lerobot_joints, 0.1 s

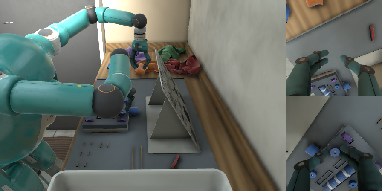R joints 107 33 -70 103 87 -94 -131, 420 35 66, 0 -1 -100, -72 -69 0, 30, tips 0 -24 145, 12 23 146, -12 23 147. L joints 108 91 -78 102 -77 87 9, 497 359 134, 0 -1 -100, 89 -45 1, 30, tips 0 24 145, 12 -23 146, -12 -22 146. Torso joints 400. Base. Camera 490 -807 606, 2 87 -49, 100 -2 0
{"right_j1.pos": 107.2, "right_j2.pos": 32.8, "right_j3.pos": -69.9, "right_j4.pos": 102.9, "right_j5.pos": 87.0, "right_j6.pos": -93.9, "right_j7.pos": -131.1, "right_grip.pos": 24, "right_thumb_x.pos": 0.0, "right_thumb_y.pos": -24.2, "right_thumb_z.pos": 145.3, "right_index_x.pos": 11.5, "right_index_y.pos": 22.8, "right_index_z.pos": 146.3, "right_middle_x.pos": -11.5, "right_middle_y.pos": 23.2, "right_middle_z.pos": 146.5, "left_j1.pos": 108.0, "left_j2.pos": 90.8, "left_j3.pos": -78.3, "left_j4.pos": 101.6, "left_j5.pos": -77.0, "left_j6.pos": 87.1, "left_j7.pos": 8.5, "left_grip.pos": 23, "left_thumb_x.pos": 0.0, "left_thumb_y.pos": 24.2, "left_thumb_z.pos": 145.2, "left_index_x.pos": 11.5, "left_index_y.pos": -22.6, "left_index_z.pos": 146.4, "left_middle_x.pos": -11.5, "left_middle_y.pos": -22.3, "left_middle_z.pos": 146.1, "t1.pos": 400.2, "forward.pos": 0.0, "left.pos": 0.0, "turn_left.pos": 0.0}

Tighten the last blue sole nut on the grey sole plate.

{"right_j1.pos": 107.3, "right_j2.pos": 32.8, "right_j3.pos": -70.5, "right_j4.pos": 103.0, "right_j5.pos": 87.0, "right_j6.pos": -93.3, "right_j7.pos": -159.4, "right_grip.pos": 24, "right_thumb_x.pos": 0.0, "right_thumb_y.pos": -23.9, "right_thumb_z.pos": 145.4, "right_index_x.pos": 11.5, "right_index_y.pos": 23.1, "right_index_z.pos": 146.7, "right_middle_x.pos": -11.5, "right_middle_y.pos": 23.6, "right_middle_z.pos": 146.9, "left_j1.pos": 107.9, "left_j2.pos": 90.7, "left_j3.pos": -78.3, "left_j4.pos": 101.6, "left_j5.pos": -77.1, "left_j6.pos": 87.1, "left_j7.pos": 8.5, "left_grip.pos": 24, "left_thumb_x.pos": 0.0, "left_thumb_y.pos": 23.5, "left_thumb_z.pos": 145.5, "left_index_x.pos": 11.5, "left_index_y.pos": -22.6, "left_index_z.pos": 146.3, "left_middle_x.pos": -11.5, "left_middle_y.pos": -21.8, "left_middle_z.pos": 146.1, "t1.pos": 400.4, "forward.pos": -0.1, "left.pos": 0.0, "turn_left.pos": 0.0}
